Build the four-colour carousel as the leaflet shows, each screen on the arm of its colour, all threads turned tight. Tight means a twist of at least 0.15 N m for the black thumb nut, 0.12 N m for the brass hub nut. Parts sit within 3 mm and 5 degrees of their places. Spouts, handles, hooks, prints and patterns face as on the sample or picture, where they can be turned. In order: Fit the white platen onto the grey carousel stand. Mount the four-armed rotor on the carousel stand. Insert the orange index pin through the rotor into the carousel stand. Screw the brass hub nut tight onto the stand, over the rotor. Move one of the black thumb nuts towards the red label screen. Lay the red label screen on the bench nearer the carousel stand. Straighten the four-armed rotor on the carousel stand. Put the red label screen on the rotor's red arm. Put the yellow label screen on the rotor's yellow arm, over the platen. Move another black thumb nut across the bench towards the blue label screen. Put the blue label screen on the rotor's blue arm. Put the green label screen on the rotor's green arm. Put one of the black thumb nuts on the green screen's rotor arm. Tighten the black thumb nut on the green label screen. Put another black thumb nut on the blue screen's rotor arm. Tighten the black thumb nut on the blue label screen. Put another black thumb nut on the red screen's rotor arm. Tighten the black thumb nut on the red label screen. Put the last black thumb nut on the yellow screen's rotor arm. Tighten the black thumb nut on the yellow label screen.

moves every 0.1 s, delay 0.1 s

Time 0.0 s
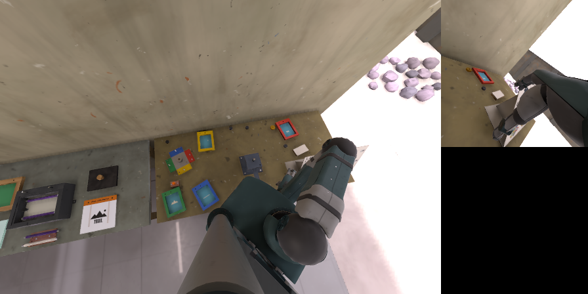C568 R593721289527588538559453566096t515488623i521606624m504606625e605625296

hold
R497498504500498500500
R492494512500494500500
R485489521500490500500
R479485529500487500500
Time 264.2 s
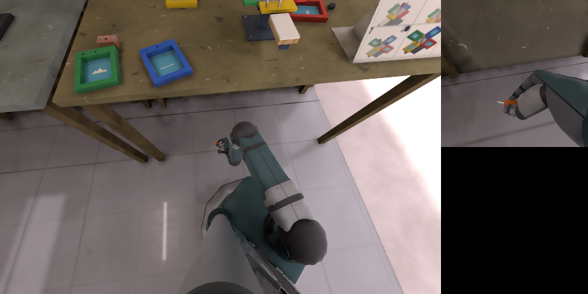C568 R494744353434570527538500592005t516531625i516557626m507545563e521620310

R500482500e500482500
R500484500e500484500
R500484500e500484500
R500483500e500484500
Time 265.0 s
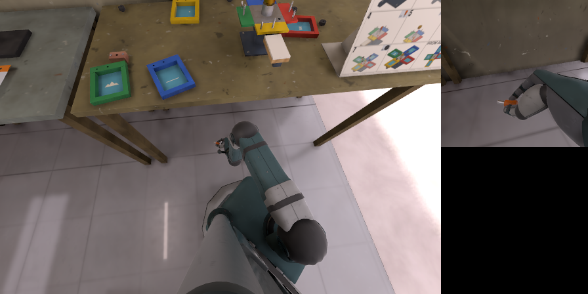C568 R495744353434570527538500593005t516531625i516557626m507545563e521621311

R500484500e500484500
R500484500e500485500
R500484500e500484500
R500484500e500485500
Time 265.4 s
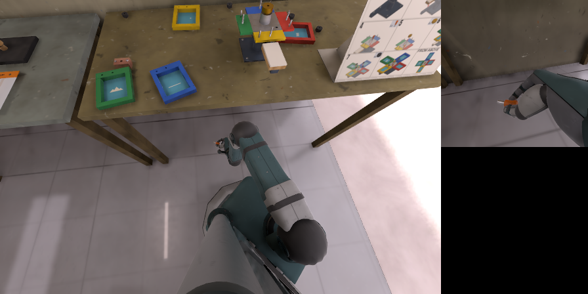C568 R494744353434570527538500593005t516531625i516557626m507545563e521621310

R500485500e499485499
R500482500e500482500
R500480500e500481500
R500481500e500481500
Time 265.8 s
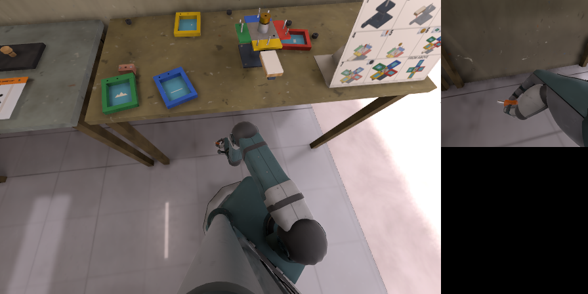C568 R494744353434570527538500593005t516531625i516557626m507545563e521621310

R500482500e500482500
R500483499e500483500
R500483500e500483500
R500483500e500484500
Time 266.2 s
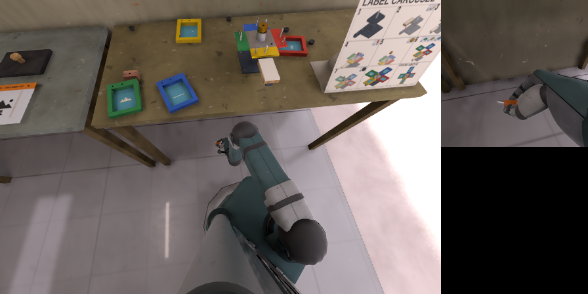C568 R494744353434570527538500593005t516531625i516557626m507545563e521621310

R500482500e500483500
R500482500e500482500
R500482500e500483500
R500482500e500482500
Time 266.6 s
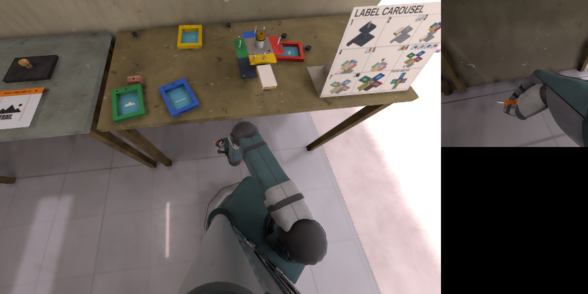C568 R494744353434570527538500593005t516531625i516557626m507545563e521621310

R500482500e500482500
R500483500e500483500
R500483500e500484500
R500483500e500484500
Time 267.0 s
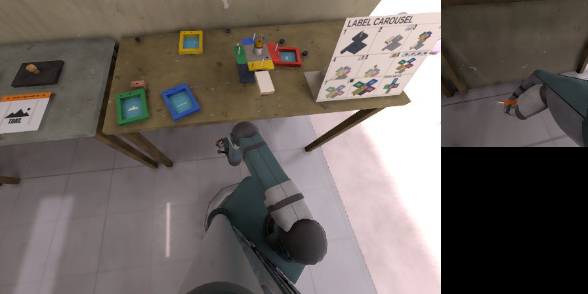C568 R494744353434570527538500593005t516531625i516557626m507545563e521621310

R500484500e500484500
R500486500e500486499
R500489500e500489499
R500493500e500493499
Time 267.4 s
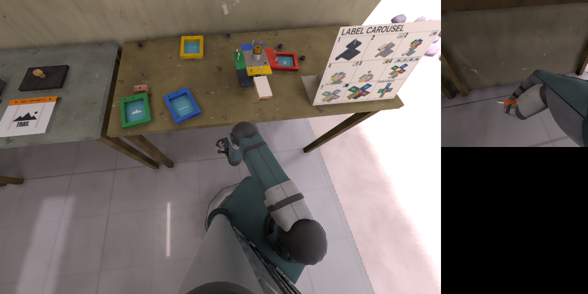C568 R494744353434570527538500593005t516531625i516557626m507545563e521621310

R500496499
hold
R500499500
hold
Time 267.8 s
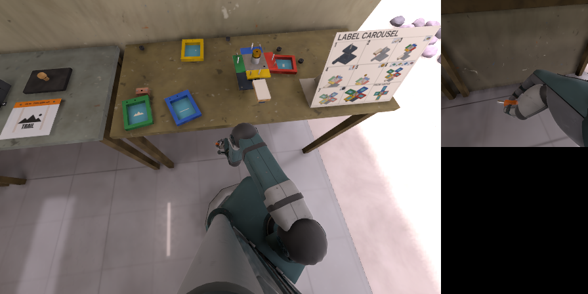C568 R494746353434570527538500593005t516531625i516557626m507545563e521623310

hold
hold
R507497496501499497500
R515494492502497493500
R523491488503496489500
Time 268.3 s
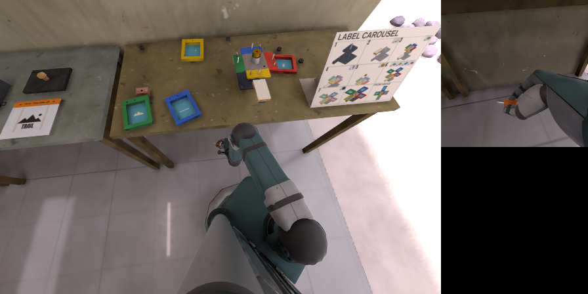C568 R496745352436572527537498593005t516531625i516557626m507545563e522621311

R529490484504495486500
R532488482505494484500t501511497i502490497
R534488481504494483500t501513496i502488496
R535488481504494482500t501515496i502486495
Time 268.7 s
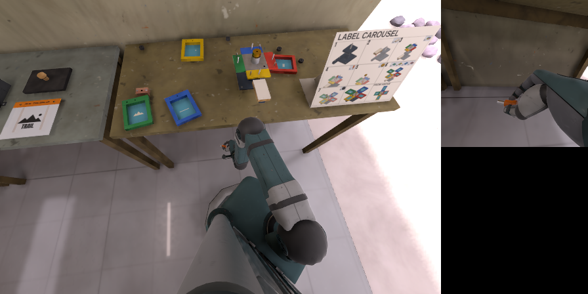C568 R510741346450582528528485595005t516531625i516557626m507545563e529615314

R535488481504494482500t502516495i503484494
R535488480503494482500t502517494i503482493
R535488480502494482500t502519494i503481492
R535489480502495482500
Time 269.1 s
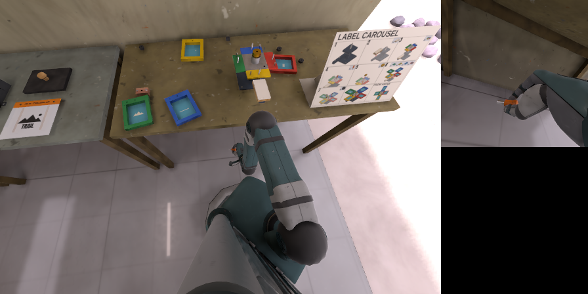C568 R524736338469591528515475596004t516532624i516557626m507545563e535611315

R536489481501495482500
R536489481500495481500
R536488480500495481500
R537488480500496481500
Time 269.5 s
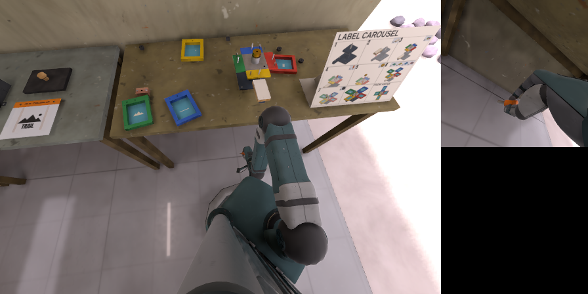C568 R540732330492596529500471596004t515532625i516556626m507545563e545606316

R537489480499496481500
R538489480498496481500
R538489480497497481500
R538489479497497481500
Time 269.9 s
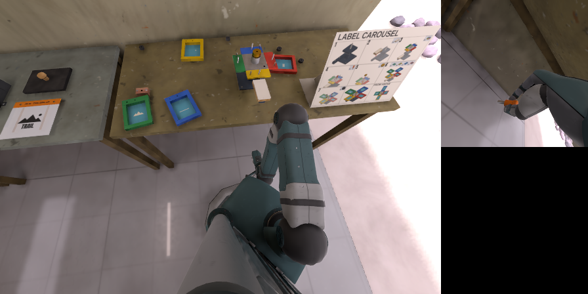C568 R556727321517594528486474596004t515532625i516556626m507545563e558603316

R538489479496497481500
R539489480495498481500
R539489481494498482500
R535490481494498484500
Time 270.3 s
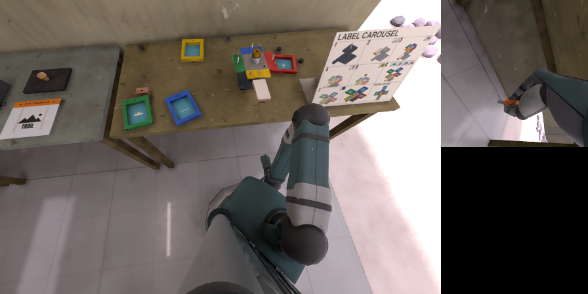C568 R573722312542588524476485596004t515532625i516556626m507545563e572600314

R531492484495499486500
R523494488496499490500
R516496492497500493500
R509498495
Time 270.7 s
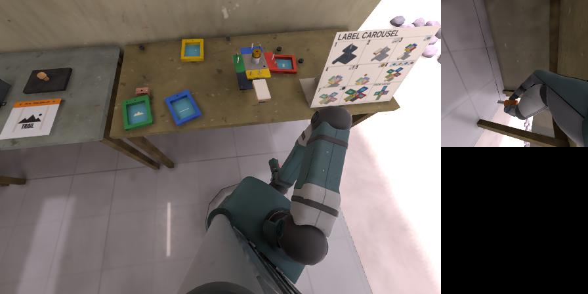C568 R586718306558579519472497596004t515532625i516556626m507545563e583597309

R504499498499500499500
hold
R500500500
hold
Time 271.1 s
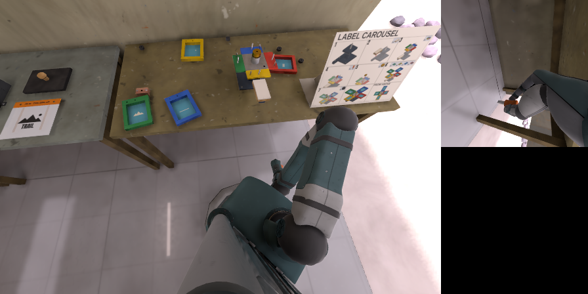C568 R589717304561578518472500596004t515532625i516556626m507545563e586596308

R500498500
R500495500e500496500
R500492500e500492500
R500489500e500489500
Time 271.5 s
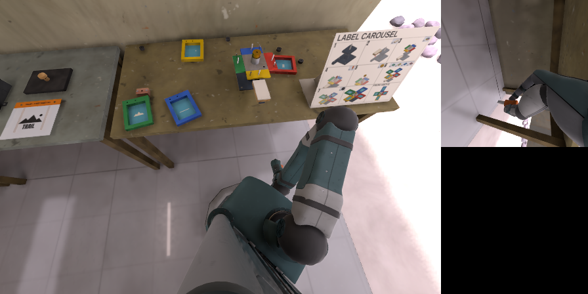C568 R589717304561578518472500596004t515532625i516556626m507545563e585597308

R500485500e500486500
R500482500e501483500
R500480500e500480500
R500477500e500476499
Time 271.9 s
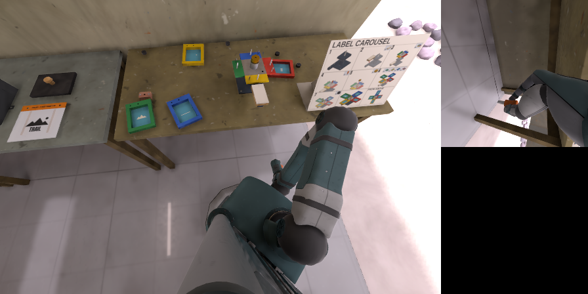C568 R589717304561578518472500596004t515532625i516556626m507545563e585598308

R500476500e500476499
R500476500e500476500
R500477500e500478500
R500478500e500478500
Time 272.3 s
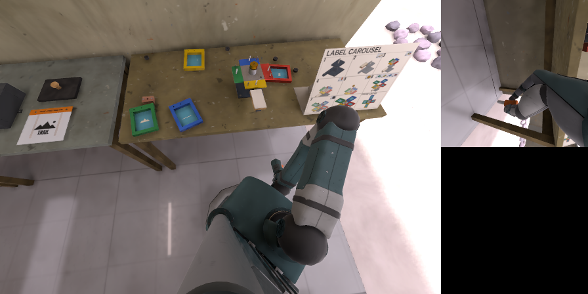C568 R588716304560578518472500596004t515532625i516556626m507545563e585596308

R500479500e500479500
R500479500e500479500
R500478500e500479500
R500478500e500478500
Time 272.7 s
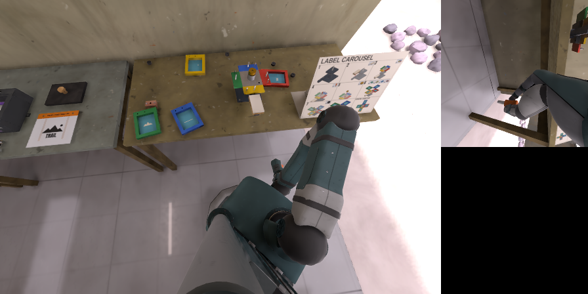C568 R588716305560578518472500596004t515532625i516556626m507545563e585596308

R500479500e501480500
R500477499e500478500
R501478500e501478500
R501478500e500478500
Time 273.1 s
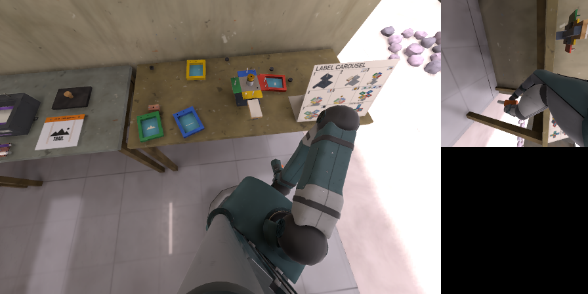C568 R588716304560578518472500596004t515532625i516556626m507545563e585596308

R500478500e500478500
R500478500e500478500
R500477500e500478500
R500478500e500479500
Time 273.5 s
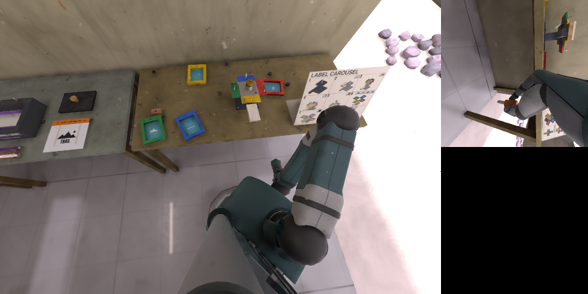C568 R589716305561578518472500596004t515532625i516556626m507545563e585596308

R500478500e500478500
R500479500e500480500
R500478500e500478500
R500477500e500478500
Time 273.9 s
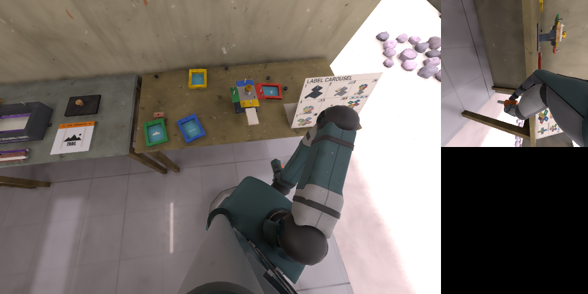C568 R588716305560578518472500596004t515532625i516556626m507545563e585596308

R500477499e500477500
R500479499e500479500
R500481500e500481500
R501480500e500480500
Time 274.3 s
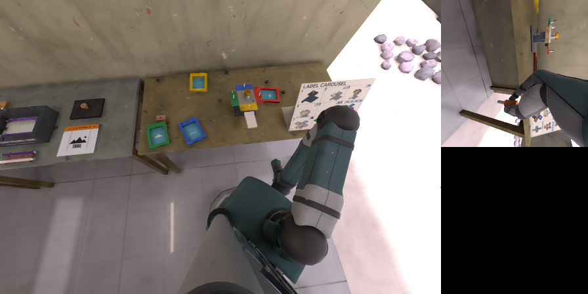C568 R588716304560578518472500596004t515532625i516556626m507545563e585596308

R501479500e500479500
R500479500e500479500
R500479500e500480500
R500479500e500479500
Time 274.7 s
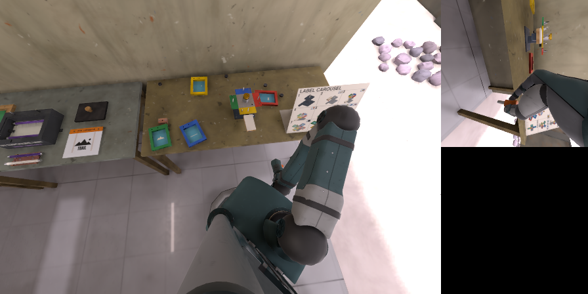C568 R588716304561578518472500596004t515532625i516556626m507545563e585595308

R500480500e500480500
R500480500e500481500
R500478500t503519493e500479500
R500477500e500478500
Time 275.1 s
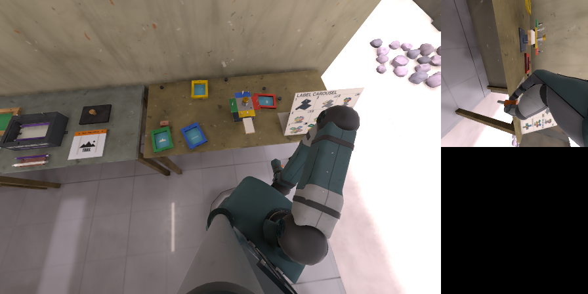C568 R588716304560578518472500596004t515532625i516556626m507545563e585596308

R500478500e500478500
R500480500e500480500
R500482500e501483500
R500485500e501487501
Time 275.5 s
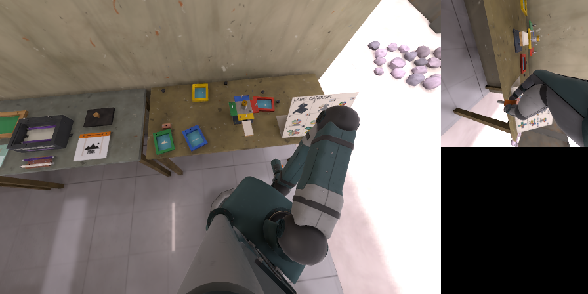C568 R588716305560578518472500596004t516532624i516557626m507545563e585596308

R501489500
R500493499e500493500
R500495499
R500497500
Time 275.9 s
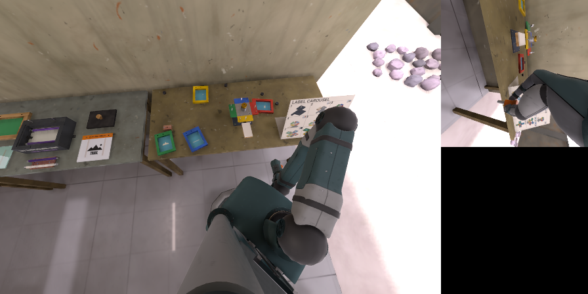C568 R588717304560578518472500596004t516532624i516557626m507545563e585597308

hold
hold
hold
R500495500e500495500
R500487500e500488500
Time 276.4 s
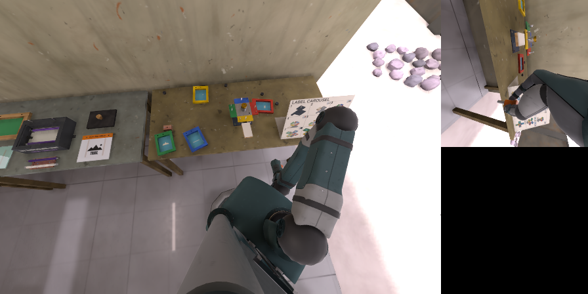C568 R588717304560578518472500596004t516532624i516557626m507545563e585596308

R500479500e500480500
R500474500e500475500
R500472500e500471499
R500475500e500474499
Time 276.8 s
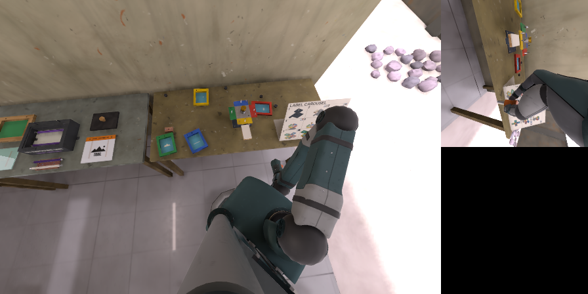C568 R588716304560578518472500596004t516532624i516557626m507545563e585597308

R500479500e500479500
R501480500e501480500
R501482500e501483501
R500488499e501490501
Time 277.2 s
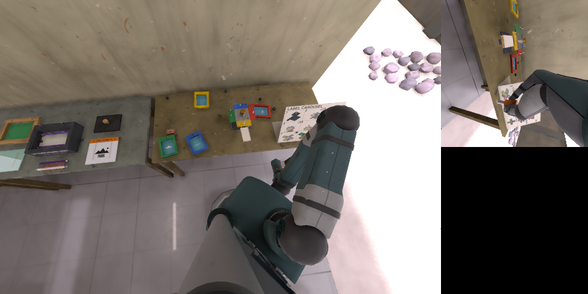C568 R589716305561578518472500596004t516532624i516557626m507545563e585596308

hold
hold
hold
hold
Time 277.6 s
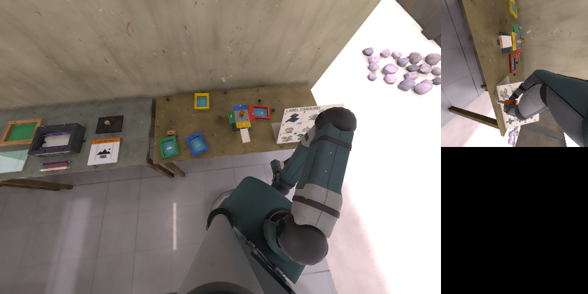C568 R588718304561578518472500596004t516532624i516557626m507545563e586597308

hold
B502500502
B507500508
B515500515
B524500521
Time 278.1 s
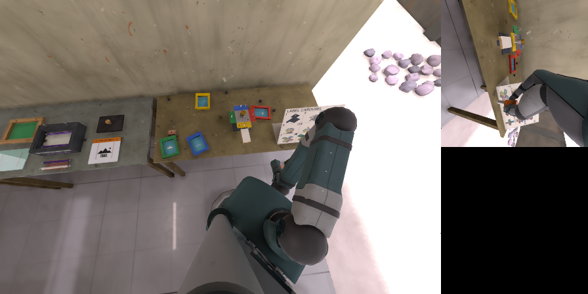C568 R589718305561578518472500596004t516532624i516557626m507545563e586597309

B533500525
B540500532
B547501541
R500500501 B553501549
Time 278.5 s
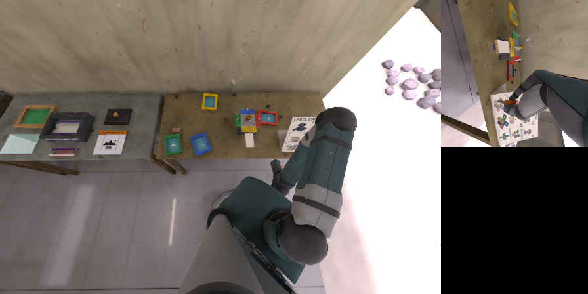C568 R588718305561578518472500596004t516532624i516557626m507545563e586597309

B558501555
R500500502 B562502561
B566503569
B568503572
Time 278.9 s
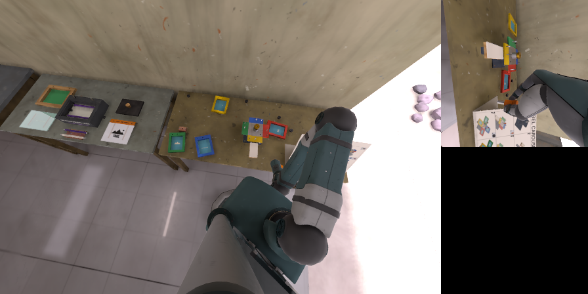C568 R588718305560578518472500596004t516532624i516557626m507545563e585597309

B570503573
B571504576
B570504577
B567504574
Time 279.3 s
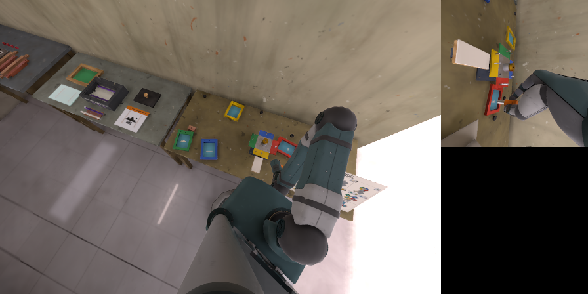C568 R588718305560578518472500596004t516532624i516557626m507545563e585597309

B565504571
B562503567
B557503561
B552503557
